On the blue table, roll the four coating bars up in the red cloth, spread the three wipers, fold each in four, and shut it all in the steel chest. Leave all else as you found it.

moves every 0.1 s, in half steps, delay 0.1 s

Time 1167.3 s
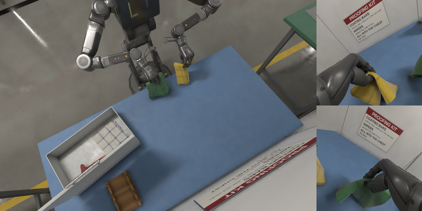C567 R489750396532593482552467421000t515533624i525546624m507547626r490543556l478542551e382718413 L533750423503593464448533579000t515464624i526453625m503452625r490457556l478458551e579710513

R510448477513496509500 L505448485515496510500
R510448477516496509500 L503448487515496510500
R510448479515496510500 L503448487513496509500e500460479
R510448479515494510500 L502448489513494509500
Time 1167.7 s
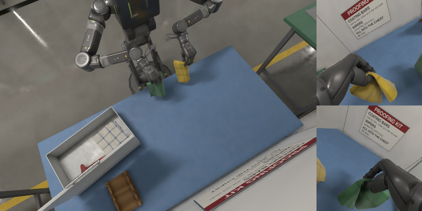C567 R491741391525596493556480420000t515533624i525546624m507547626r490543556l478542551e386710409 L533741421497596473444521580000t515464624i526453625m503452625r490457556l478458551e578703508

R507446480513494509500 L502446489513494509500
R506444481515494510500 L501446493515494510500
R506444484515494510500 L500444494515494513500
R505442485515494513500 L500444494515494513500
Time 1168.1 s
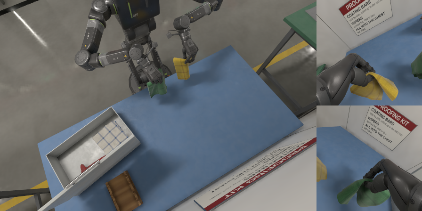C567 R493730387519598504561492421000t515533624i525546624m507547626r490543556l478542551e391703407 L533730419491598483439508579000t515464624i526453625m503452625r490457556l478458551e577696504

R503444487515494513500e532454488 L498444496516492512500
R503442487514494512500 L500444497515492510500e491460479
R504452490513494509500 L498450499512494510500
R501468496 L498468499
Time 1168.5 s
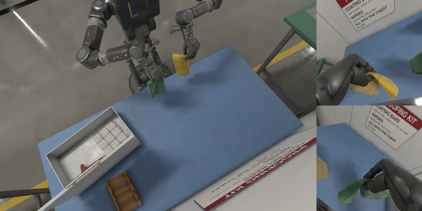C567 R493719384510598515564505424000t515533624i525546624m507547626r490543556l478542551e397694405 L533719418483598493435495576000t515464624i526453625m503452625r490457556l478458551e575689500

hold
Rt503526491
L500498503500500500500
hold
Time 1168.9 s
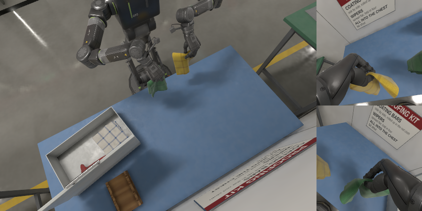C567 R493718384509598517565507424000t515533625i525546624m507547626r490543556l478542551e398693404 L533718418482598494435493576000t515464624i526453625m503452625r490457556l478458551e575688499

L500498503
L499498504
R499498504 L498498506
hold
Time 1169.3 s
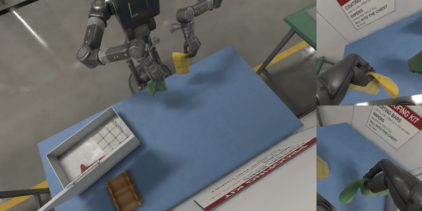C567 R493718384509598517565507424000t515533625i526546624m507547626r490543556l478542551e397694404 L533718418482598494435493576000t515464624i526453625m503452625r490457556l478458551e575688499

R499498504
hold
L500498503
hold
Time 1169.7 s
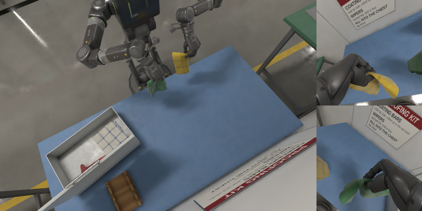C567 R493718385509598516565507424000t515533625i526546624m507547626r490543556l478542551e397694404 L533718418482598494435493576000t515464624i526453625m503452625r490457556l478458551e575688499

hold
hold
hold
B500496500
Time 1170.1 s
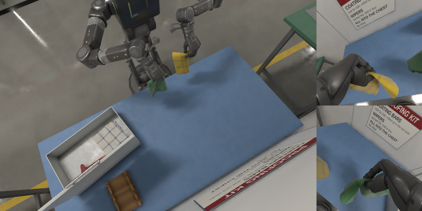C567 R493718385509598516565507424000t515533625i526546624m507547626r490543556l478542551e397694404 L533718418482598494435493576000t515464624i526453625m503452625r490457556l478458551e575688499

B501491500
B502485500
R494498498500500500500 B503479500
B504473499
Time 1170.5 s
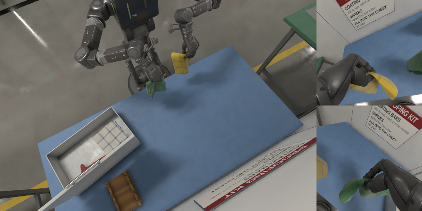C567 R489718382509598516565507424000t515533625i526546624m507547626r490543556l478542551e393694401 L529718415482598494435493576000t515464624i526453625m503452625r490457556l478458551e570688496

B505467499
B505462499
B506458500
B506453500
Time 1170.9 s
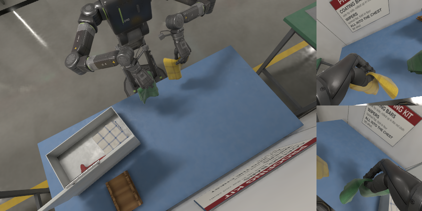C567 R476718371509598516564507424000t515533625i526546624m507547626r490543556l478542551e380694391 L515718405482598494435493576000t515464624i526453625m503452625r490457556l478458551e558688486

B507449500
B507445499
B508442499
B509439499
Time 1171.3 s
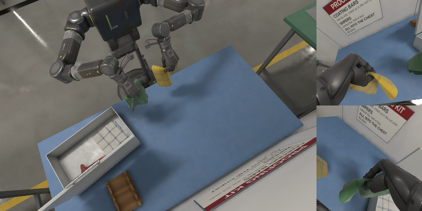C567 R457718358509598516564507424000t515533625i526546624m507547626r490543556l478542551e361693378 L496718391482598494436493576000t515464624i526453625m503452625r490457556l478458551e539688472

B509436499
B509435499
B509434499
B509434499
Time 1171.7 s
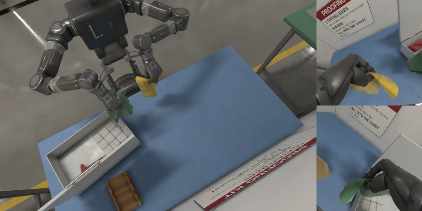C567 R434718340509598516564507424000t515533625i526546624m507547626r490543556l478542551e338693361 L473718374482598494436493576000t515464624i526453625m503452625r490457556l478458551e516688454

B509434499
B509434499
B509435499
B508436499
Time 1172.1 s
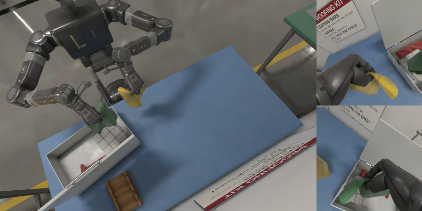C567 R410718323509598516564507423000t515533625i526546624m507547626r490543556l478542551e315693344 L450718356482598494436493577000t515464624i526453625m503452625r490457556l478458551e493688437

B508438500
B508441500
B508445499
B507448499
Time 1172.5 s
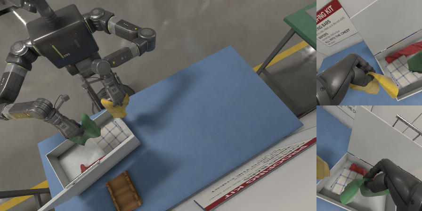C567 R389718307509598516564507423000t515533625i526546624m507547626r490543556l478542551e294693329 L428718341482598494436493577000t515464624i526453625m503452625r490457556l478458551e472688421

B507451499
B506456500
B505461500
B505466500
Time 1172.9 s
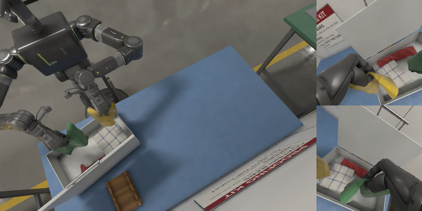C567 R373718296509598516564507423000t515533625i526546624m507547626r490543556l478542551e278693317 L413718329482598494436493577000t515464624i526453625m503452625r490457556l478458551e457688410

B504472499
B503477499
B502483500
B502489500
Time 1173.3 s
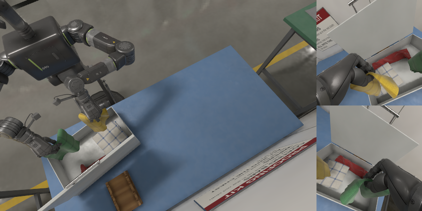C567 R364718290509598516564507423000t515533625i526546624m507547626r490543556l478542551e270693311 L404718323482598494436493577000t515464624i526453625m503452625r490457556l478458551e448688404

B501495500
R502498504
hold
hold
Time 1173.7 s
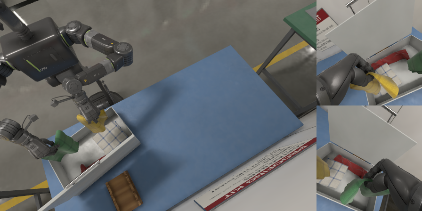C567 R364718289509598516564507423000t515533625i526546624m507547626r490543556l478542551e268694310 L404718322482598494436493577000t515464624i526453625m503452625r490457556l478458551e447688403

hold
hold
hold
hold
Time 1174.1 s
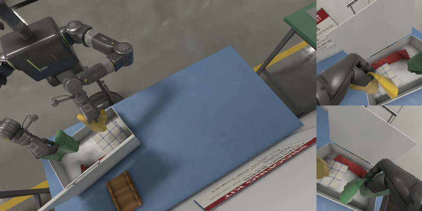C567 R363718289509598516564507423000t515533625i526546624m507547626r490543556l478542551e268694310 L403718322482598494436493577000t515464624i526453625m503452625r490457556l478458551e447688402

hold
hold
hold
hold
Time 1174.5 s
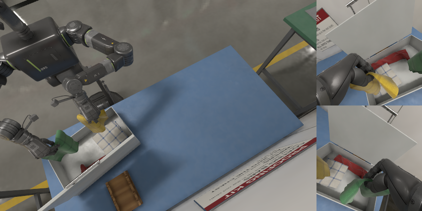C567 R364718289509598516564507423000t515533625i526546624m507547626r490543556l478542551e268694310 L404718322482598494436493577000t515464624i526453625m503452625r490457556l478458551e447688402

hold
hold
hold
hold
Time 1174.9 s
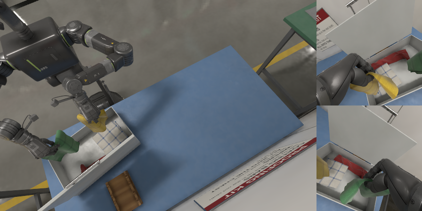C567 R364718289509598516564507423000t515533625i526546624m507547626r490543556l478542551e268694310 L404718322482598494436493577000t515464624i526453625m503452625r490457556l478458551e447688402

hold
hold
hold
hold
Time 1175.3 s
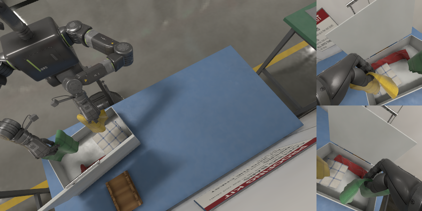C567 R364718289509598516564507423000t515533625i526546624m507547626r490543556l478542551e268694310 L404718322482598494436493577000t515464624i526453625m503452625r490457556l478458551e447688402

hold
hold
hold
hold
hold
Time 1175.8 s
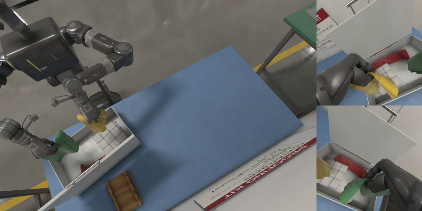C567 R364718289509598516564507423000t515533625i526546624m507547626r490543556l478542551e268694310 L404718322482598494436493577000t515464624i526453625m503452625r490457556l478458551e447688402

hold
hold
R497500503 L497500503
R493516505 L493516505
R488534505502500501500 L488534508502500501500
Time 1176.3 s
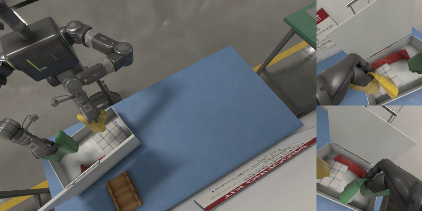C567 R363719289509598516564507423000t515533625i526546624m507547626r490543556l478542551e268694310 L403719322482598494436493577000t515464624i526453625m503452625r490457556l478458551e447689402

R483544507 L484544510
R482544506503500503500 L485544508502500501500
R483544507 L485546508503500503500
R485544508502498501500 L485544508
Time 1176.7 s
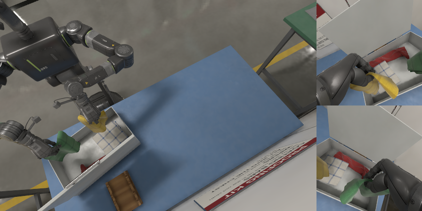C567 R360728290508598518563509423000t515533625i526546624m507547626r490543556l478542551e264699311 L400728324481598495436492577000t515464624i526453625m503452625r490457556l478458551e447694402

R484542510502498501500 L482542511502498501500
R482538511 L484538513502498501500
R481536516503500503500 L483534517
R481530518503500503500 L483528520503500503500
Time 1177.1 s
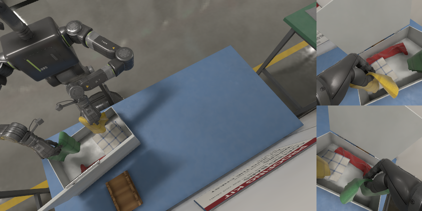C567 R357737292507598519564510424000t515533625i526546624m507547626r490543556l478542551e260703313 L397737325480598497436490576000t515464624i526453625m503452625r490457556l478458551e446699402

R482526521503500503500 L482524521e502508504
R482522524 L482520524503500503500
R482520524503500503500 L482518524
R482520524 L482520524503500503500
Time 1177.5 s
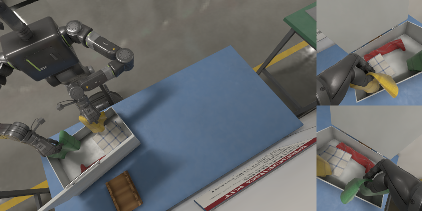C567 R353742296506598521564512424000t515533625i526546624m507547626r490543556l478542551e256705314 L393742330479598498436487576000t515464624i526453625m503452625r490457556l478458551e446701403

R483520523503500503500 L485518521
R483520520503500503500 L486518519503500503500
R486518517 L486518519
R487518518503500503500 L486520519503500503500
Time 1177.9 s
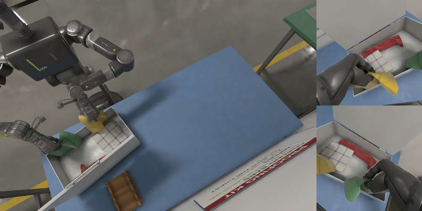C567 R349747300504597523564515424000t515533625i526546624m507547626r490543556l478542551e253706316 L390746334477597500436485575000t515464624i526453625m503452625r490457556l478458551e446704403

R487518518 L487518518
R487516518503500503500 L488516516503500503500
R492510512 L492510512
hold
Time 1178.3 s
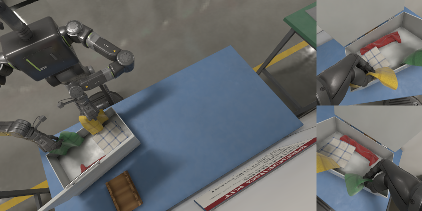C567 R347751303503597525563517425000t515533625i526546624m507547626r490543556l478542551e251707317 L387750337476597502436482575000t515464624i526453625m503452625r490457556l478458551e446706403

R500498503
hold
hold
hold
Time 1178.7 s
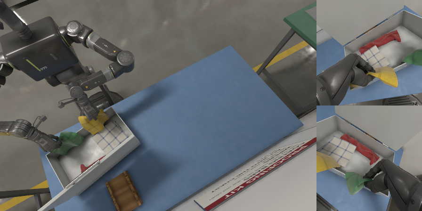C567 R347751303502597525563518425000t515533625i526546624m507547626r490543556l478542551e251708317 L387750337475597502436482575000t515464624i526453625m503452625r490457556l478458551e446706403

hold
R502496501
hold
hold
hold
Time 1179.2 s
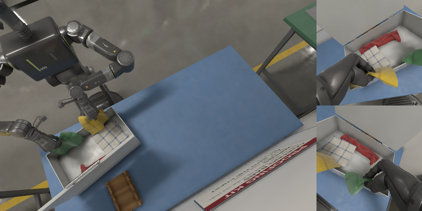C567 R347751303502597525563518425000t515533625i526546624m507547626r490543556l478542551e251707317 L387750337475597502436482575000t515464624i526453625m503452625r490457556l478458551e446706403

R502504501 L502504501
R503512500500500503500 L504510498502500501500
R504516498 L505516497
R505514497503500503500e508502497 L505516497503500503500
R507514495e510498495 L505514497503500503500
